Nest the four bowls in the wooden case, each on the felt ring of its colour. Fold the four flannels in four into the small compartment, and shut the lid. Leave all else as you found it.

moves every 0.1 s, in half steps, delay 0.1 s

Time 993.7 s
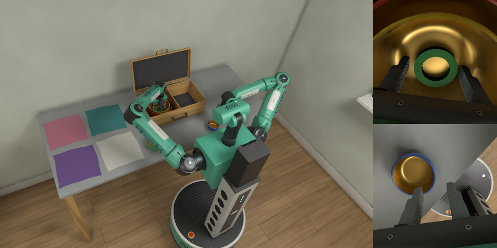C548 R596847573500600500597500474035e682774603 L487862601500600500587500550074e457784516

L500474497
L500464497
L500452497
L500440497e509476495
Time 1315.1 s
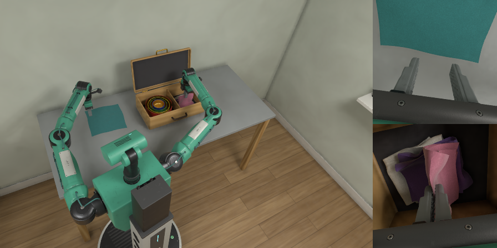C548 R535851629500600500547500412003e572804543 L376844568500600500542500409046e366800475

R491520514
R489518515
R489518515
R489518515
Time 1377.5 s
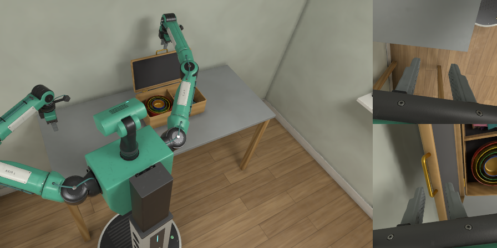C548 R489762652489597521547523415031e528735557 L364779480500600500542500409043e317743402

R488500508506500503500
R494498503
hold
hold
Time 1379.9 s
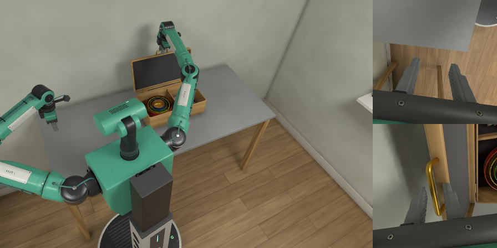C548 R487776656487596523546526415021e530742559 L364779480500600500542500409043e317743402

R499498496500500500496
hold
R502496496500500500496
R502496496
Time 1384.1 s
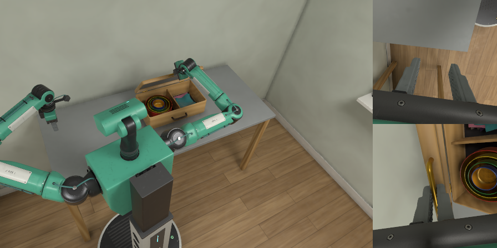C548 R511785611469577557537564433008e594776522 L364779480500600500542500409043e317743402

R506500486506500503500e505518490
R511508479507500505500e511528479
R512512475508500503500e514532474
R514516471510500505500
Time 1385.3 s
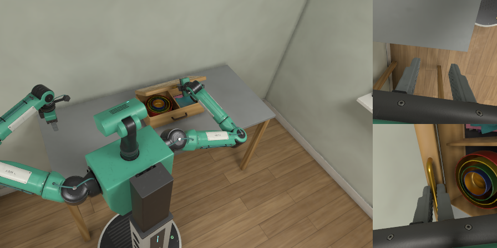C548 R519800596461557572528582450008e602802493 L364779480500600500542500409043e317743402

R514536474511500506500
R512538475511500506500e497542443
R512538478511500506500
R511538479510500505500
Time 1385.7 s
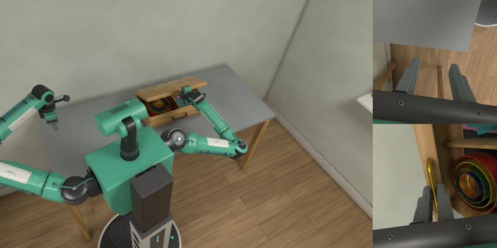C548 R522809591458549577524587457008e602811479 L364779480500600500542500409043e317743402

R511540482510502505500
R509540483508502506500
R508538485508500506500
R508536488507500505500e501498466
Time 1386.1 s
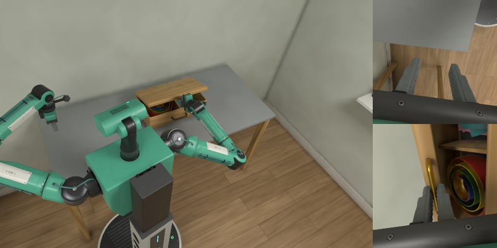C548 R524818587457541580520591464008e601816469 L364779479500600500542500409043e317743402

R506534489506500503500
R506532492506500503500
R505530493506500503500
R504526496503500503500
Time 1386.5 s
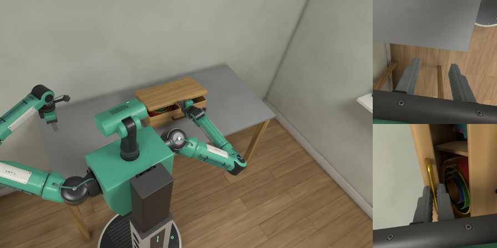C548 R525826585455536582518593469008e600817463 L364779479500600500542500409043e317743402

R503520497503500503500
R501514499
R501510499
hold
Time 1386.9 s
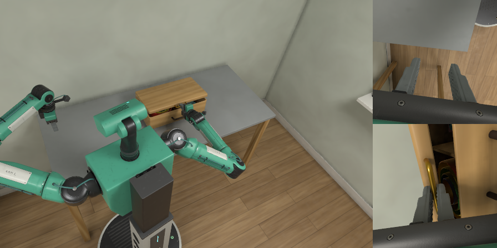C548 R525830584455534583516594470008e599818460 L364779479500600500542500409043e317743402

hold
hold
R501500501501500501500
R503504500
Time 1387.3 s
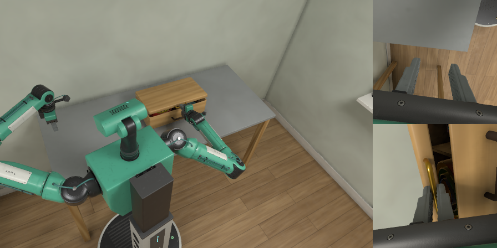C548 R525831584455533583516594471008e599819460 L364779479500600500542500409043e317743402

R503506500
R503508500501502501500
R503508500
R503508500501500501500
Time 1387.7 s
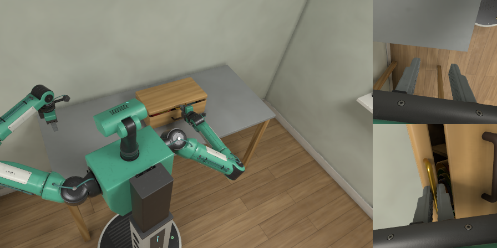C548 R526833584455532583515595472008e599819459 L364779479500600500542500409043e317743402

R503508500
R503508500
R503506500
R503506500
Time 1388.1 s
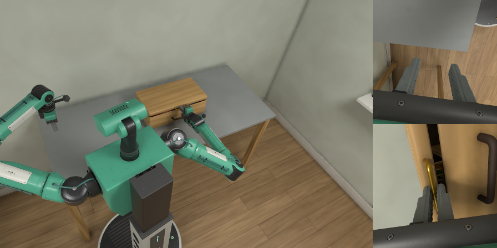C548 R526836584454532583515595472008e598820458 L364779479500600500542500409043e317743402

R501506501501502501500
R501504501
R501502501
R501502501500500500500
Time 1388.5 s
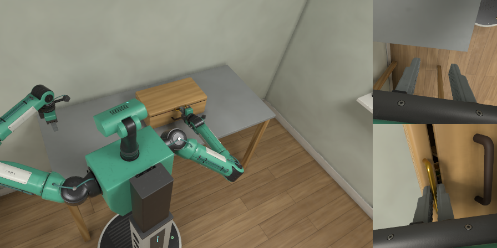C548 R526837584455531584515595473008e597821457 L364779479500600500542500409043e317743402

R501502501
R501502501
R501502501
R501502501
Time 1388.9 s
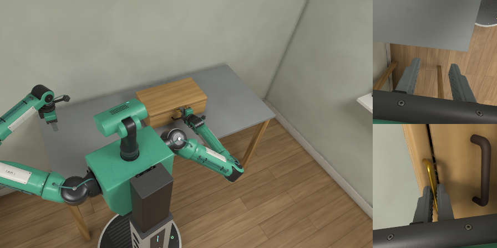C548 R526838583454531584515595473008e597822457 L364779479500600500542500409043e317743402

R501500501501500501500
R501500501
R501502501
R501502501
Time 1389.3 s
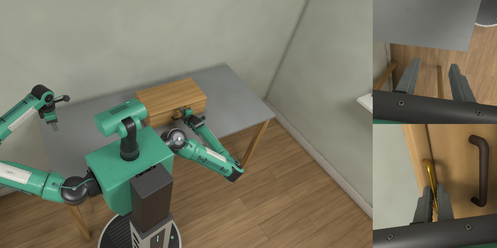C548 R526839583454530584515595474008e597822457 L364779479500600500542500409043e317743402

R501502501
R501504501
R501506501
hold
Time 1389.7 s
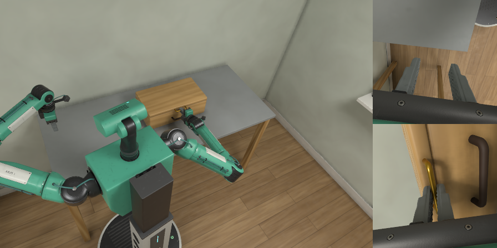C548 R526839583454529584514596475008e597822457 L364779479500600500542500409043e317743402

R503500500
hold
hold
hold
hold
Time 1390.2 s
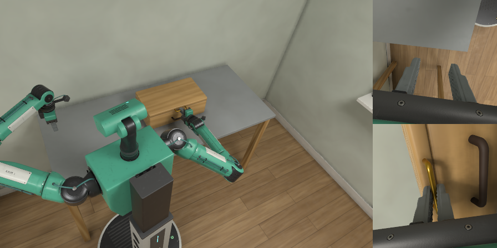C548 R526839583454530584514596474008e597822457 L364779479500600500542500409043e317743402

hold
R501500501500500500514
hold
hold
hold
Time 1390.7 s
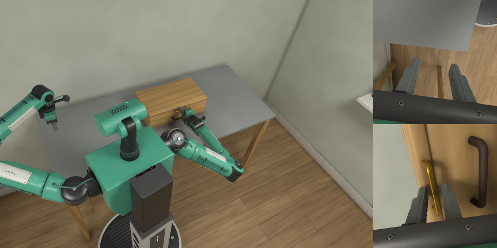C548 R526839584454530584514596474022e597822457 L364779480500600500542500409043e317743402

R502496496
R502494493
R506494489500500500505
R509492483
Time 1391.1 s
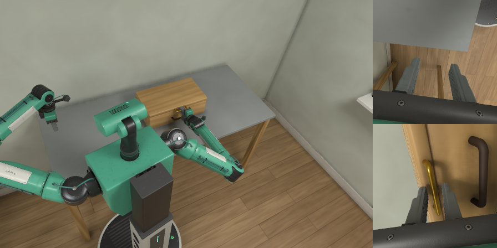C548 R527839583454530584514596474027e598821456 L364779480500600500542500409043e317743402

R512490475499500499508
R515484470
R520478465496500498513
R521472464493500498500
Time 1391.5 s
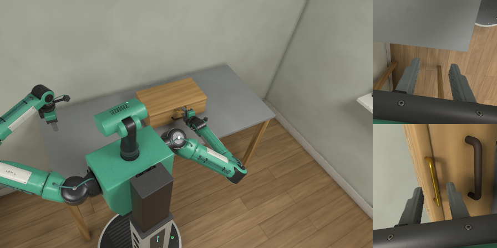C548 R530836577455532583515595472048e601814450 L364779480500600500542500409043e317743402

R523466466490500495513
R523462468489500494500
R521464470489500494511e523422487
R518468472492500494500e519424488
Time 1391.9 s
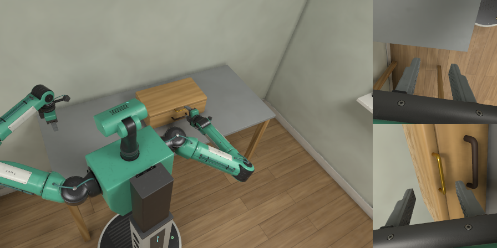C548 R535828570456540580519592465072e606798446 L364779480500600500542500409043e317743402

R515472478493500495506e513436493
R514476482494500497500e509450492
R509482486494500497500e506464495
R506488489
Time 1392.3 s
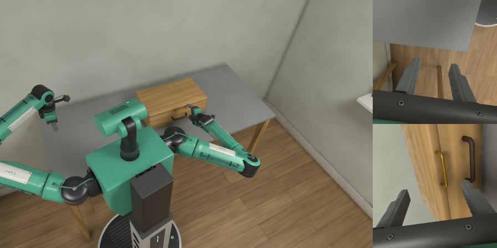C548 R538824567457545578521589460078e608787444 L364779480500600500542500409043e317743402

R505492493
R502496496500500500500
R500498497500500500503
hold
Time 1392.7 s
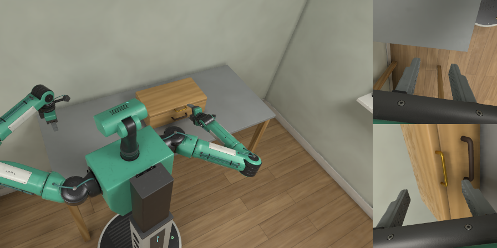C548 R539822566458546578522589459081e609784444 L364779480500600500542500409043e317743402

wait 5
R501498499
R501500499
R500500500
hold
hold
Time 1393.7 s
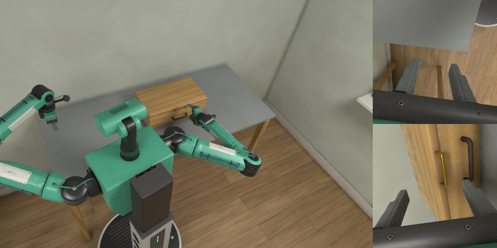C548 R539823566458546578522589459081e609784444 L364779480500600500542500409043e317743402

hold
hold
hold
hold
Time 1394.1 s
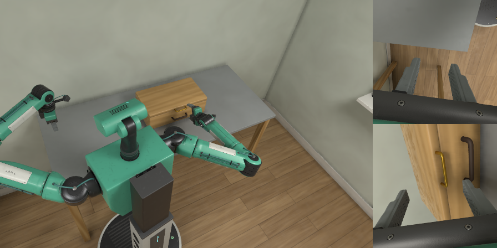C548 R539823566458546578522589459081e609784444 L364779480500600500542500409043e317743402

hold
hold
hold
hold
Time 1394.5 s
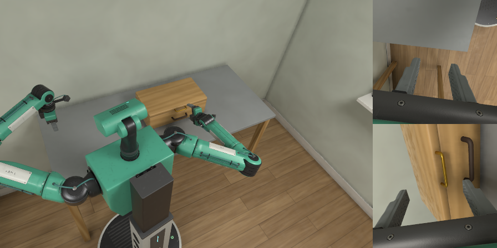C548 R539823566458546578522589459081e609784444 L364779480500600500542500409043e317743402

done
